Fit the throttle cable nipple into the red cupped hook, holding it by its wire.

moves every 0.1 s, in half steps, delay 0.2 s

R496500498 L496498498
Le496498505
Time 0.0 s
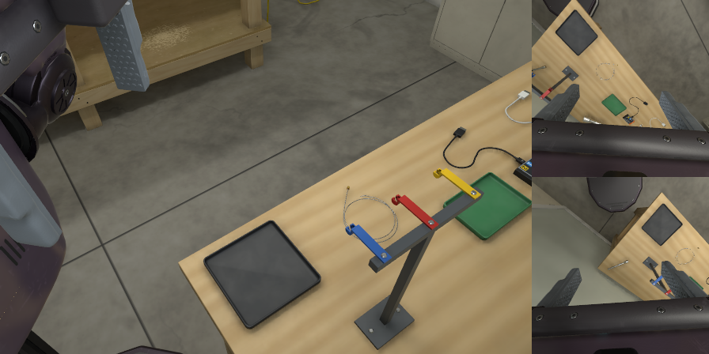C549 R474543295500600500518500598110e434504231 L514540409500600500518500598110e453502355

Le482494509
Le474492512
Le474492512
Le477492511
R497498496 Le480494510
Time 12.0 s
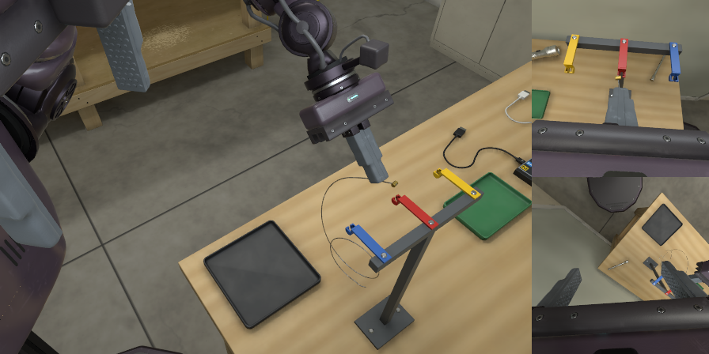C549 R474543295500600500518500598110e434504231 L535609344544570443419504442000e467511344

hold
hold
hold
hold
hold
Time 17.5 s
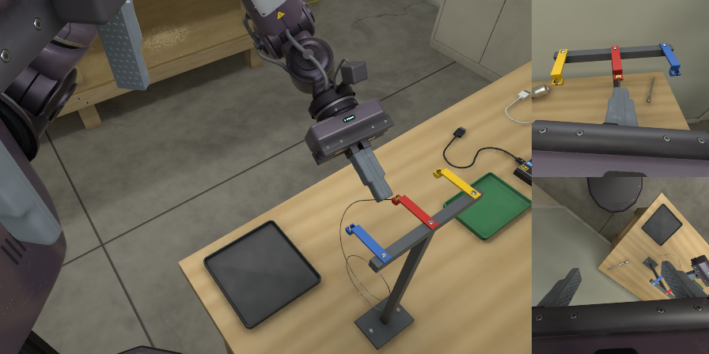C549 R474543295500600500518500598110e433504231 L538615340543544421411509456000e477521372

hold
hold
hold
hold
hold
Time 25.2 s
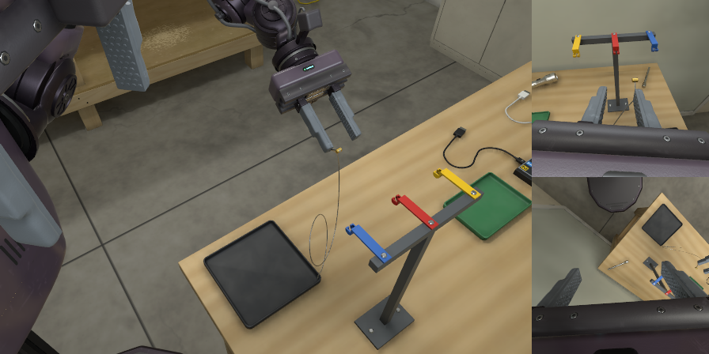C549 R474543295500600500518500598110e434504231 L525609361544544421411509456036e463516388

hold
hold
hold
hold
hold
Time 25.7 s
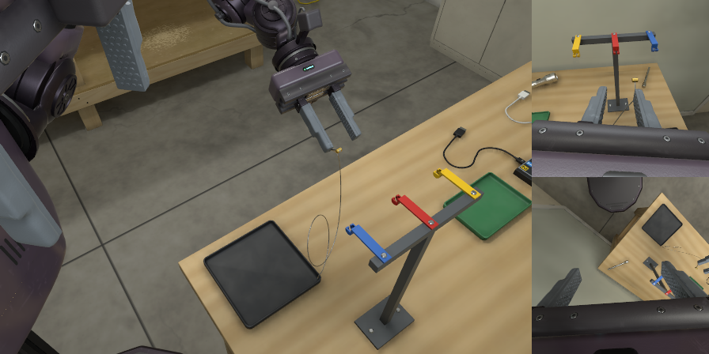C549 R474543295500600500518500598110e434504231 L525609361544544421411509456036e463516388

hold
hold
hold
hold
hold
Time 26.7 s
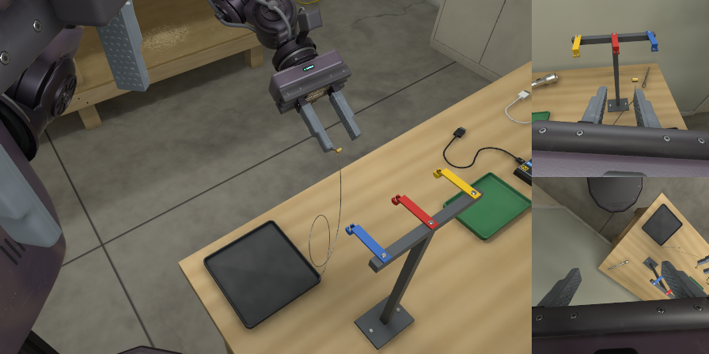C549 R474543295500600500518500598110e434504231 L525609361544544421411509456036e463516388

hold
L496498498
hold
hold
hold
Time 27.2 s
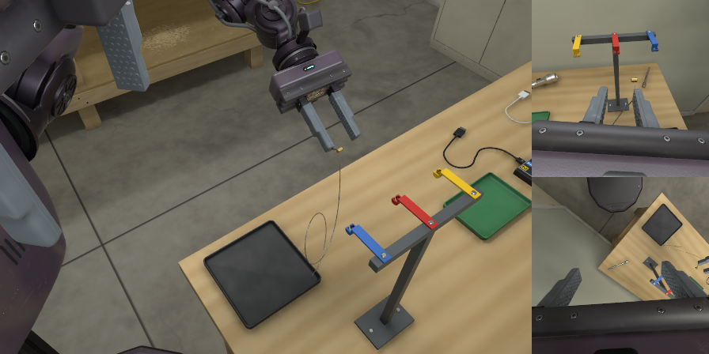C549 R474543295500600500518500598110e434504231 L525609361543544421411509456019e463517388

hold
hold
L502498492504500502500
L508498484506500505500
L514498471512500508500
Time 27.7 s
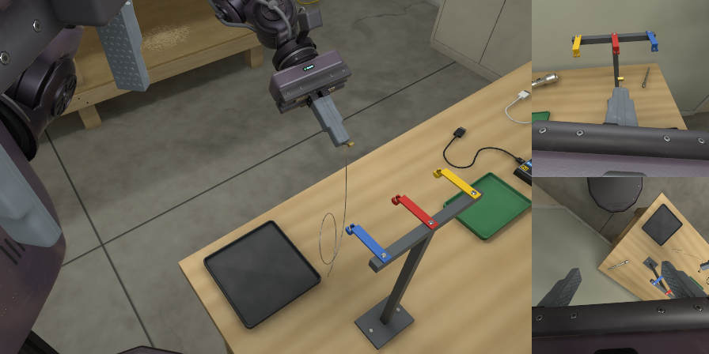C549 R474543295500600499518500598110e434504231 L525609360543545422411509456000e463516387

L520500463519500511500
L522500457520500514500
L524498458518498513500e517486422
L521498464514500509500e524498421
L521500465509500504500e527508438
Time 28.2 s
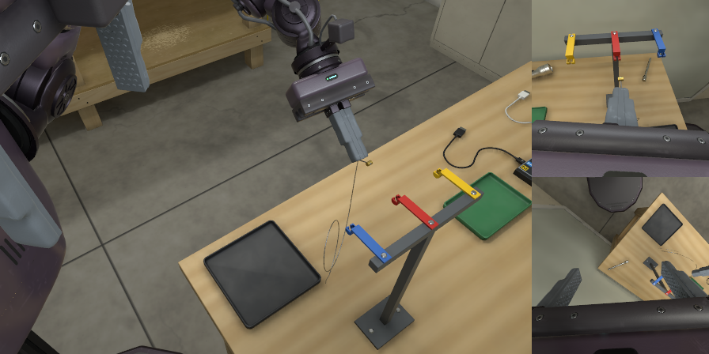C549 R474543294500600500518500598110e434504231 L531609351538561430410506457000e465511370

L517502473504500502500e523510460
L510502478e516508479
L504500486
hold
hold
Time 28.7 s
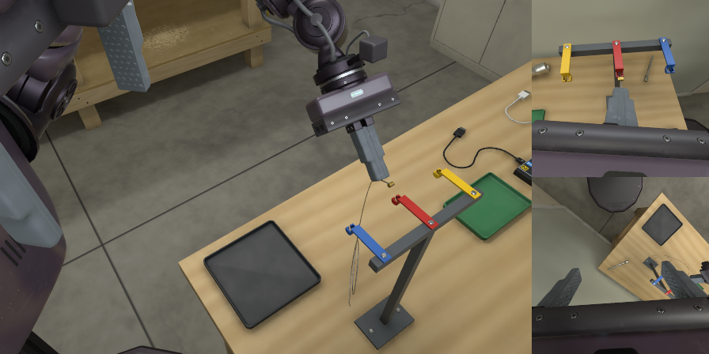C549 R474543295500600500518500598110e434504231 L536610344536564432410505457000e469512360

hold
hold
hold
hold
hold
hold
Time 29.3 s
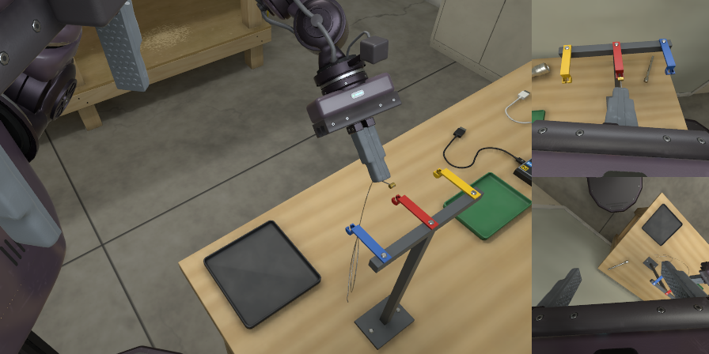C549 R474543295500600500518500598110e433504231 L536610344536564432410505457000e469512360

hold
hold
hold
hold
hold
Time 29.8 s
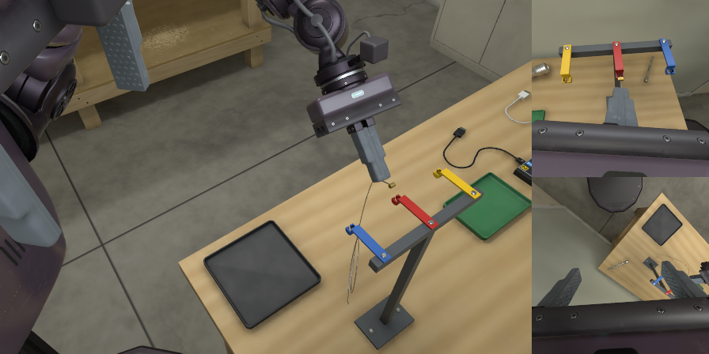C549 R474543295500600500518500598110e433504231 L536610344536564432410505457000e469512360

hold
hold
hold
hold
hold
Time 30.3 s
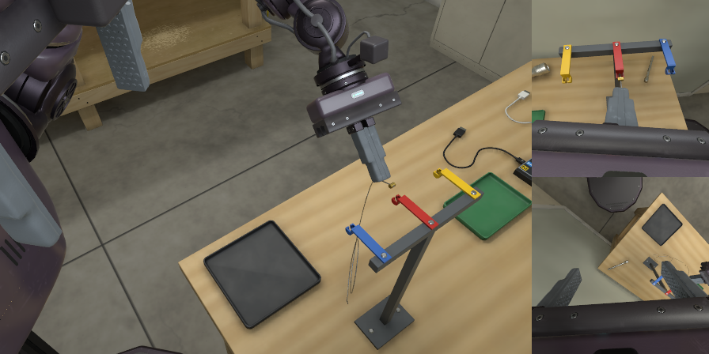C549 R474543295500600500518500598110e433504231 L536610344536564432410505457000e469512360

hold
L499502493
L503506488
L505506485
L505504485
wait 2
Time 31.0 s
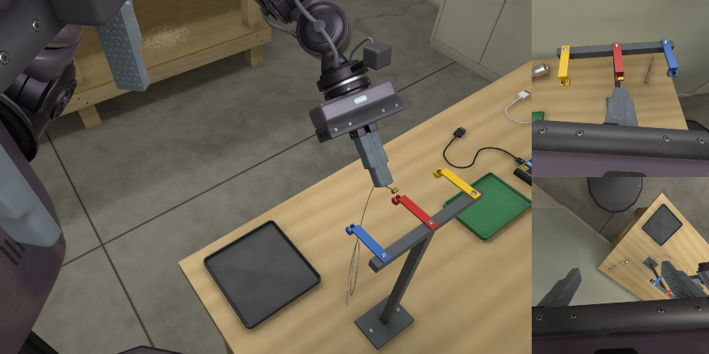C549 R474543295500600500518500598110e433504231 L537611342536564432410505457000e470513359

L496498498
hold
hold
hold
hold
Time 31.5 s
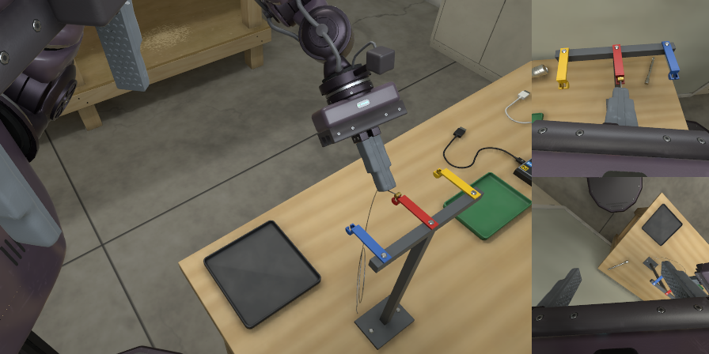C549 R474543295500600500518500598110e433504231 L538611341536564432410505457000e471513359

hold
hold
hold
hold
hold
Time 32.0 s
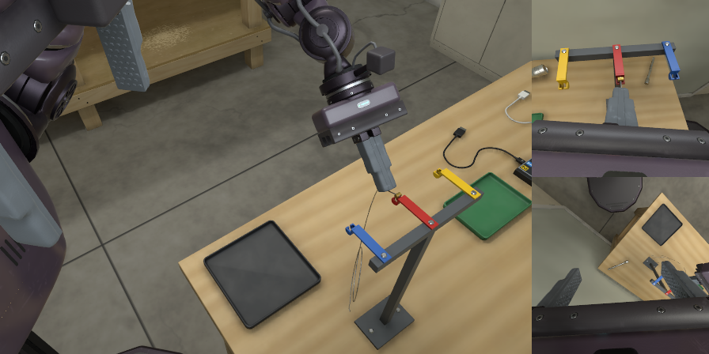C549 R474543295500600500518500598110e433504231 L538611341536564432410505457000e471513359

hold
hold
hold
hold
hold
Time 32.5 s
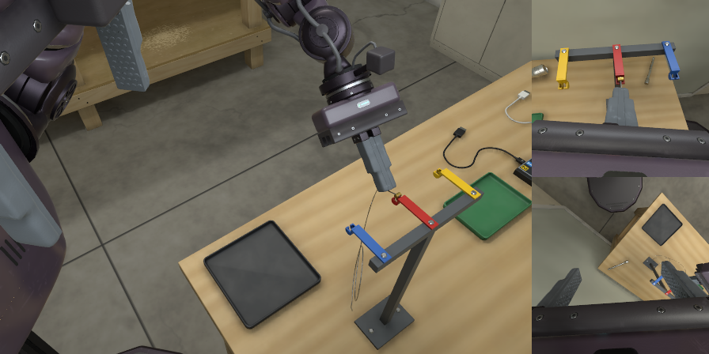C549 R474543295500600500518500598110e433504231 L538611341536564432410505457000e471513359

hold
hold
hold
hold
L498500499
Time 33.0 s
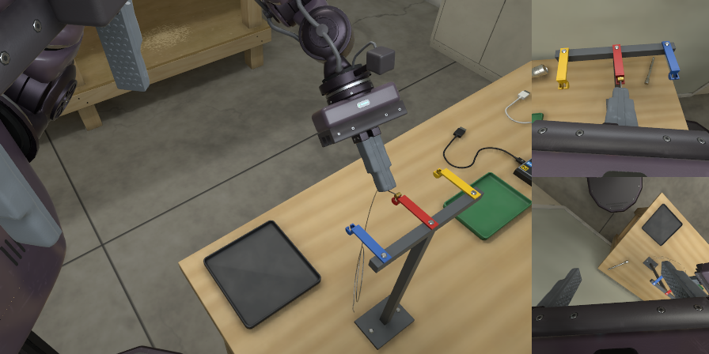C549 R474543295500600500518500598110e433504231 L538611341536564432410505457000e471513359

L499502497
L499504497
L499504497
L497504496
L497506496498500499500
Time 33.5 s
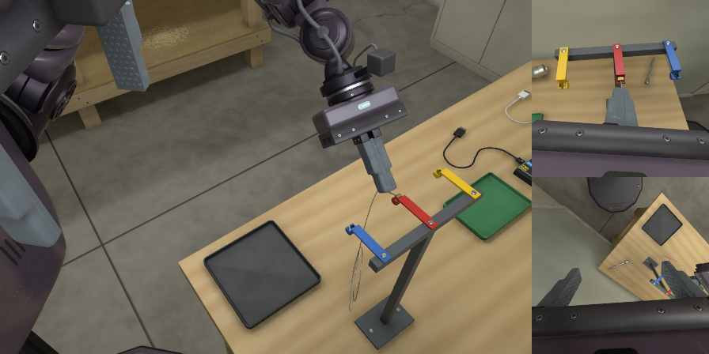C549 R474543295500600500518500598110e433504231 L538612341536564432410505457000e471514359

L496506498490500493500
L498504499482500487500
L499504497478500485500
L499502497476500485500
L497502496477500483500
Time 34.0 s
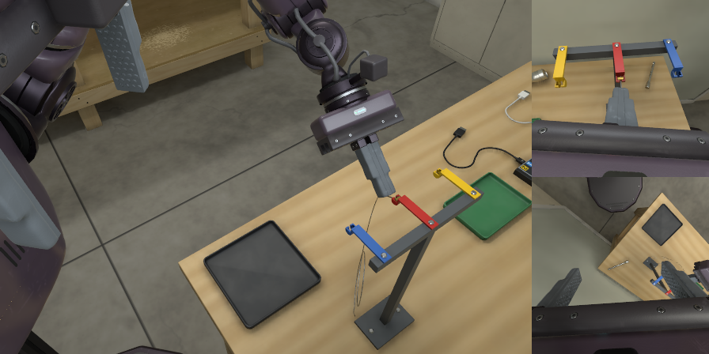C549 R474543294500600500518500598110e433504231 L538614341540555426410507457000e475518367

L497502496481500484500
L497500496488498492500
hold
L496500498500500500500
hold
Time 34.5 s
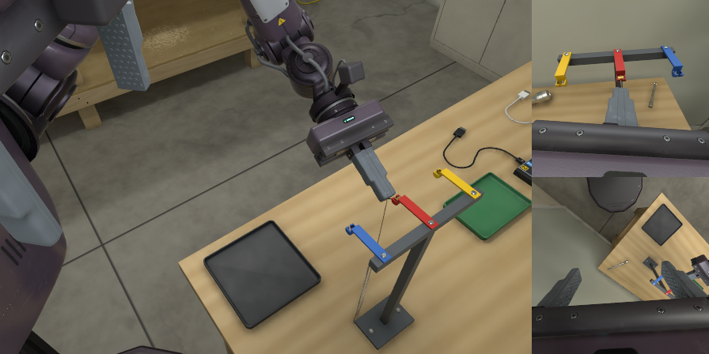C549 R474543295500600500518500598110e433504231 L539615340545537419411510455000e479524376

hold
hold
L496498498
hold
hold
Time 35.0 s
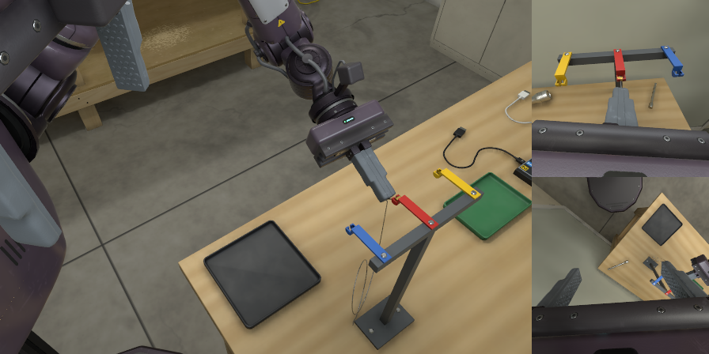C549 R474543295500600500518500598110e433504231 L538615340545537419411510455000e479525376

hold
hold
hold
hold
hold
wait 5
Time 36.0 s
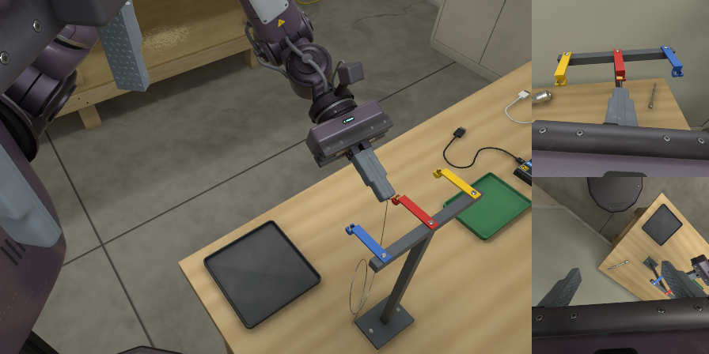C549 R474543295500600500518500598110e433504231 L538615340545537419411510455000e479525376

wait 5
L496496498
L496494498
hold
hold
hold
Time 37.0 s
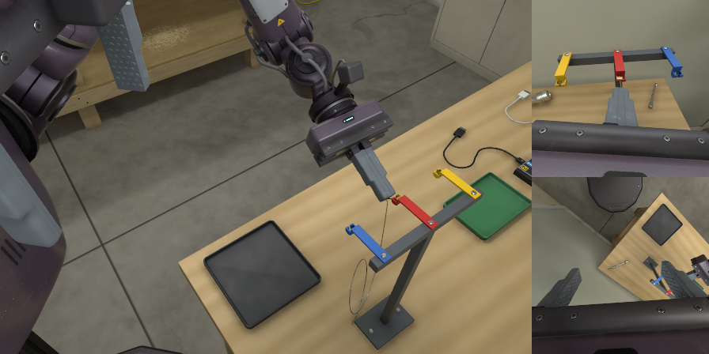C549 R474543295500600500518500598110e433504231 L538615340545537419411510455000e478524376

L497496496
L498494495
hold
hold
hold
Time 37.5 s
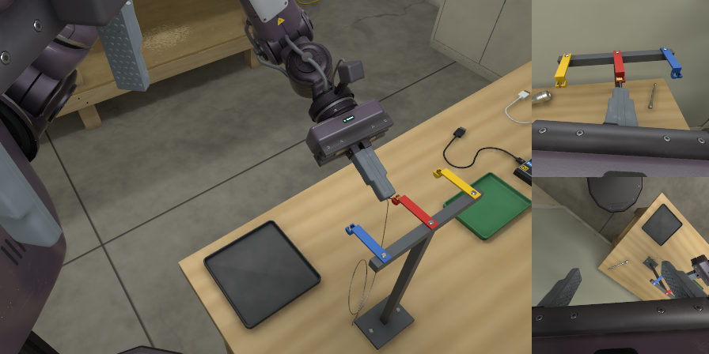C549 R474543295500600500518500598110e433504231 L538614340545537419411510455000e478524375

hold
hold
hold
L496500500
L497502501
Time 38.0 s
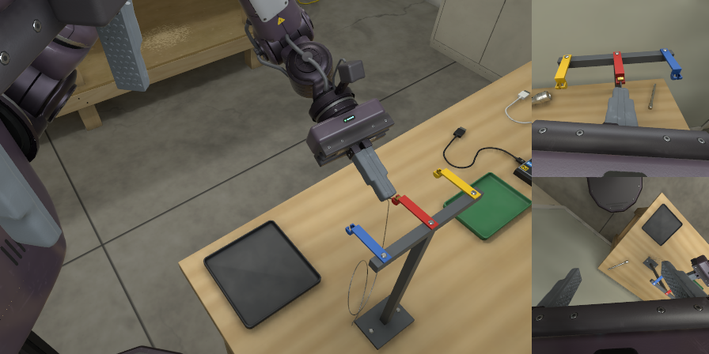C549 R474543295500600500518500598110e433504231 L539614340545537419411510455000e478524375

hold
L498498499500500500510
L498498499500500500508
hold
hold
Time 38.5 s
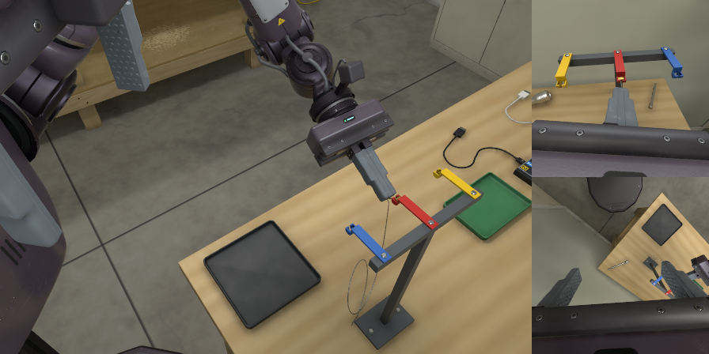C549 R474543295500600500518500598110e433504231 L539615340545537419411510455000e478524376

hold
hold
hold
L498498499
L500498500
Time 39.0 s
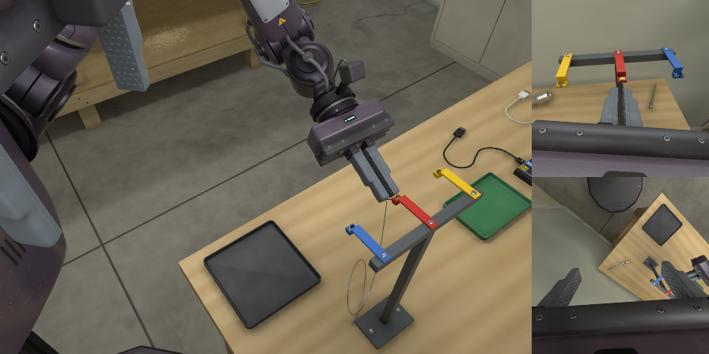C549 R474543295500600500518500598110e433504231 L539615340545537419411510455006e478524376

hold
hold
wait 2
L498500499
L497500501
hold
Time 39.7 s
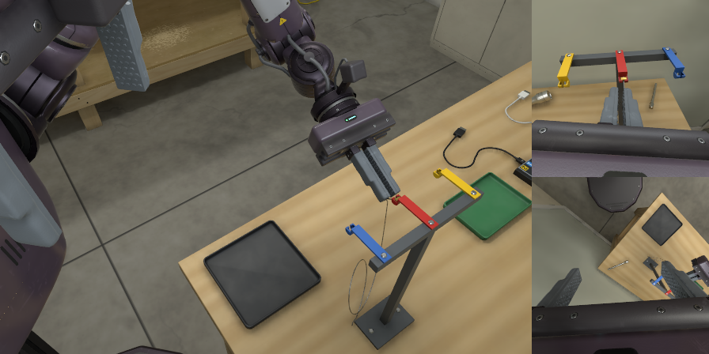C549 R474543295500600500518500598110e433504231 L539615341545537419411510455006e479525376

hold
L496500500
hold
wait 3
L496500500
hold
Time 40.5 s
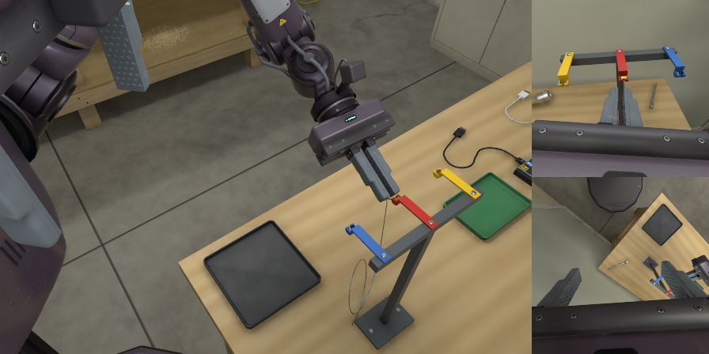C549 R474543294500600500518500598110e433504231 L539615341545537419411510455006e479525376

L495502502
hold
L497496496
L497498496
hold
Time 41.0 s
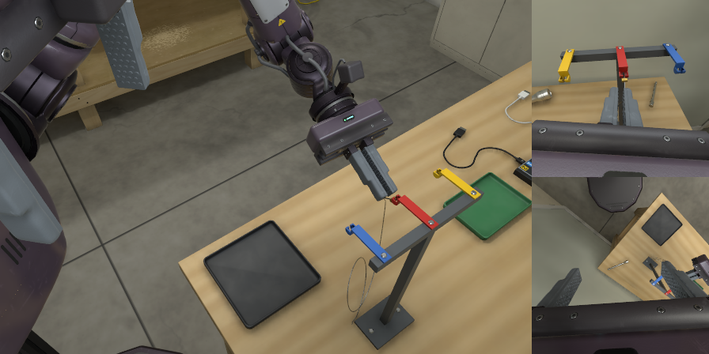C549 R474543295500600500518500598110e433504231 L539616342545537419411510455006e479525377

hold
hold
L494498504e499504513
L489500508e492504521
L482502514e486500529
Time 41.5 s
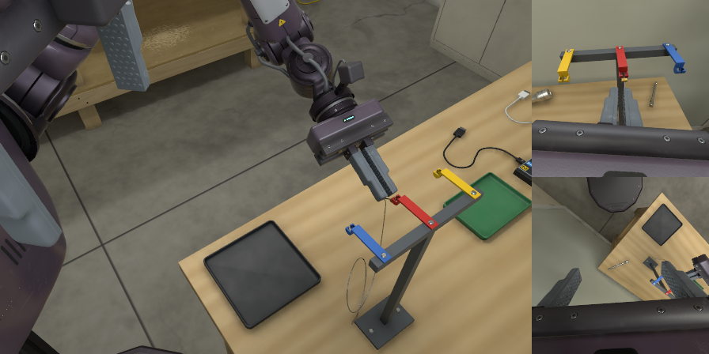C549 R474543295500600500518500598110e433504231 L539616342545537419411510455006e479525378

L475504519504500502514e480494528
L467504520509498509500e479478503
L458504518516496514500
L454502514518494517500
L453502511518494517500
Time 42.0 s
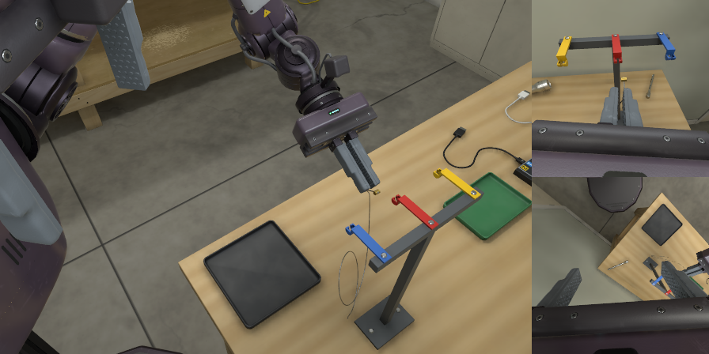C549 R474543295500600499518501598110e433504231 L531617348544545422412508454008e473521379

L455500512518494517500
L457500515518494517500
L463502513516496514500
L472500509510498511500
L485500504
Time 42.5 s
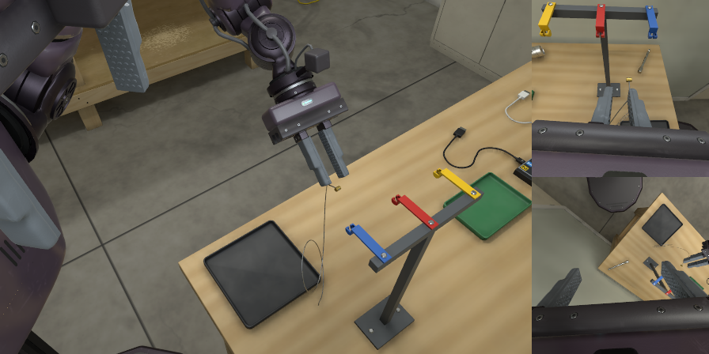C549 R474543294500600500518500598110e434504231 L520618351540564434414502450020e467511366

L494500499504500502500
L496498498502500501500
hold
hold
hold
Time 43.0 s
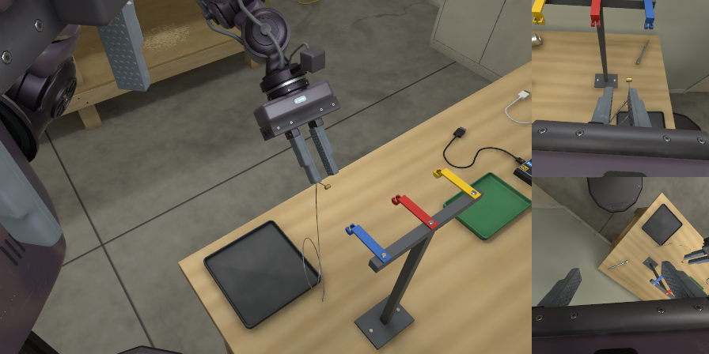C549 R474543295500600500518500598110e434504231 L518618352538567436414500449020e466510363

hold
R495508506506506507460
R494516517510514516460
R494524526514520522460
R493530534518524528460e521508516
R492532536519526531460e501496527
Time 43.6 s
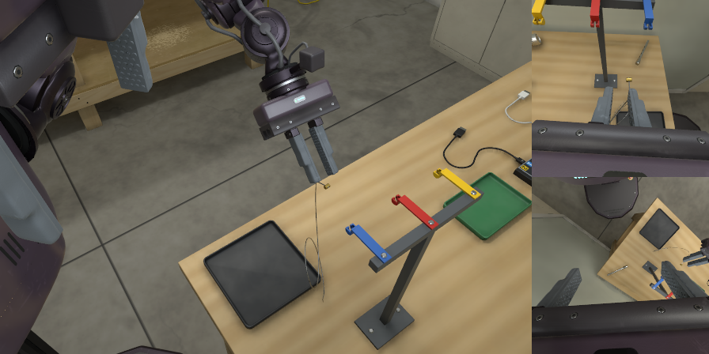C549 R473545298492600505525497597100e437506231 L518618352538567436414500449020e466510364

R491528538520526529460e488490530
R491526538520526529460e491494520
R494528537520528529466e500500504
R496528536521528530500e509506491
R497528534521526530500e517510482
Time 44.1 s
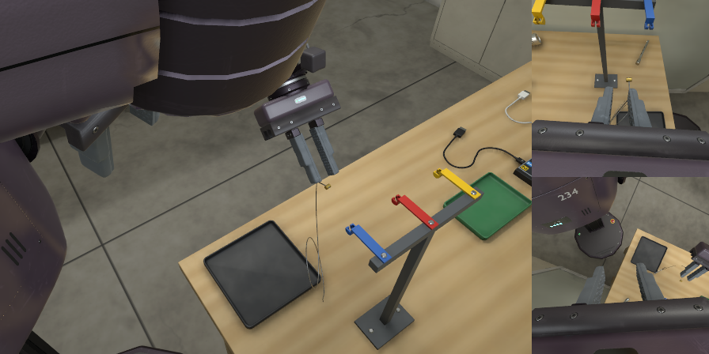C549 R472554309468591527550492586028e435504237 L518618352538567436414500449020e466510363

R498528537521526530500e523514475
R497528539520528529500e525518470
R497530539520528527500e526520468
R500530538521530525500e527522466
R503534537519532525500e527524466 L496498498
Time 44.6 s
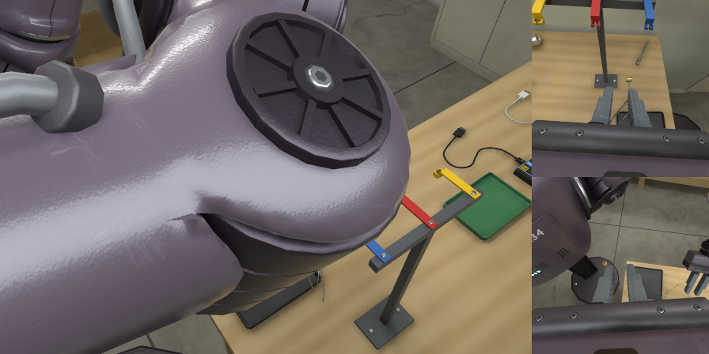C549 R473562320455572554573495568016e441508230 L518618352538567436414500449020e466510364

R506540538520534523500e529528467
R511546538520536518500e529532467
R513550537520536514500e530536468
R518554537519538511500e534538470
R521558534515542509500e534536479
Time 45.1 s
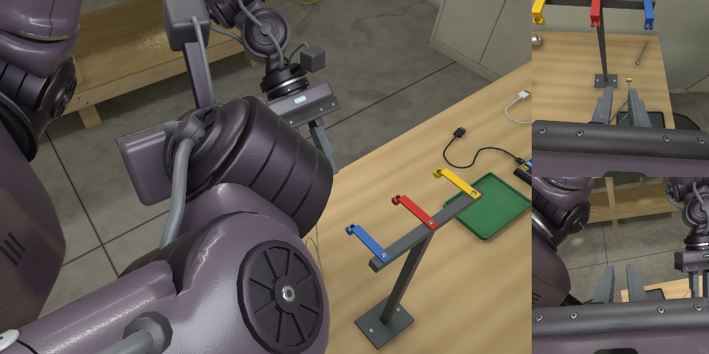C549 R476574331464550579591502541016e448515221 L518618352538567436414500449020e466510364

R522562533514544504500e535540486
R526566530513544501500e539542496
R527566528512544499500
R529568527510544498500
R528566524513542500500
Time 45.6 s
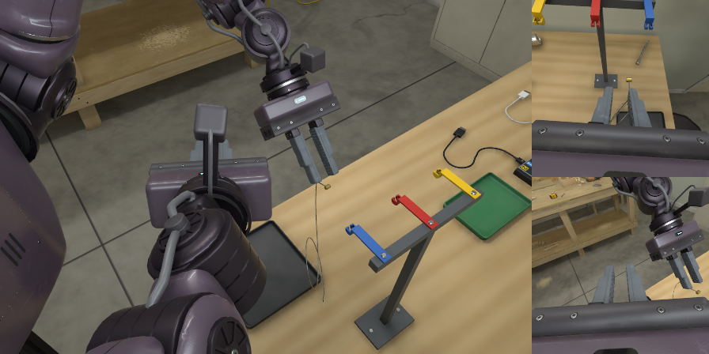C549 R484591341497536593600504502016e458526220 L518618352538567436414500449020e466510364

R528562520519540502500
R529558514522540504500e560602508
R528554506526538506500e555628499
R525546503531532505500e544650492
R524542500534530507500e528666491
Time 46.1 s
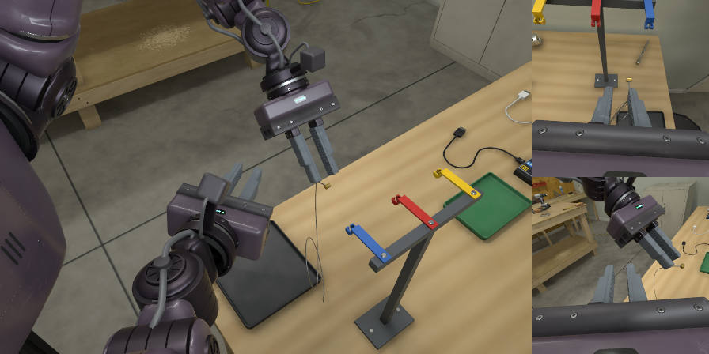C549 R493609347533522592593508465016e473549224 L518618352538567436414500449020e466510363

R526538497536528508500e504670491
R525536494536526508500e487666500
R524536491537524506500e477640516
R523534493537522506500e476612533
R532524508531518505500e481580546
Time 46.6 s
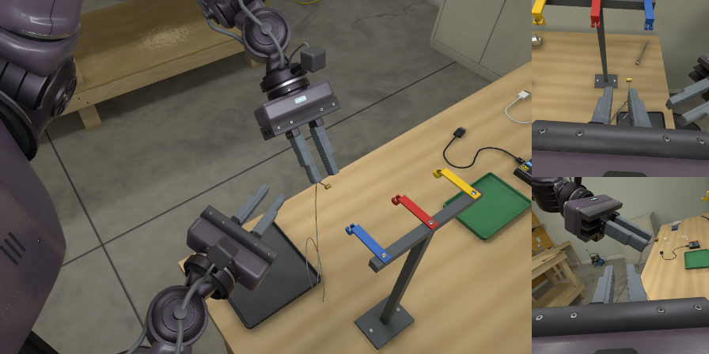C549 R501621346556496583579530447016e473593224 L518618352538567436414500449020e466510364

R539512525521514503500
R535500530511508501500
R525494523504502502500
R510494511
R500496500
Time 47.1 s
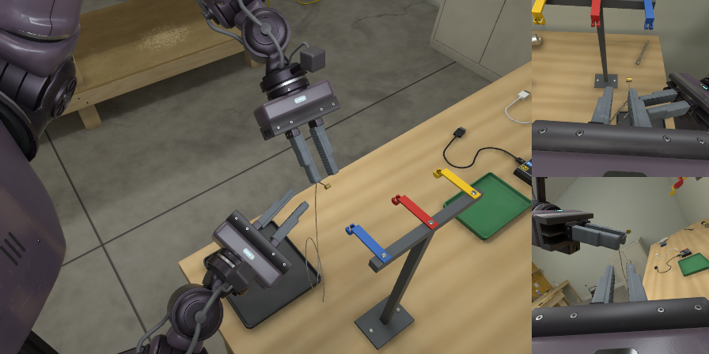C549 R510626351566482573571544445016e471606234 L518618352538567436414500449020e466510364

hold
hold
hold
hold
R496498498
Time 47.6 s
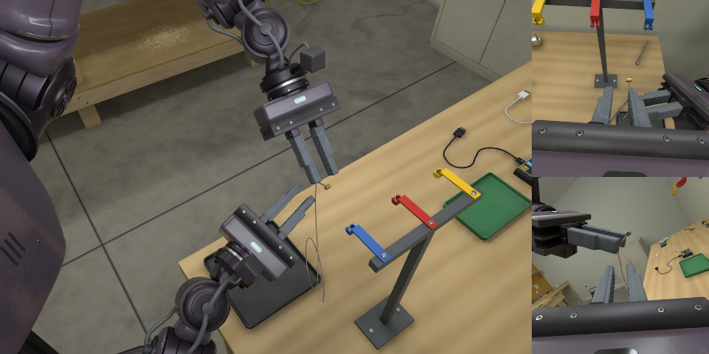C549 R511625352566483573571544445016e471606234 L518618352538567436414500449020e466510364

hold
R495498497
hold
hold
hold
R503496504
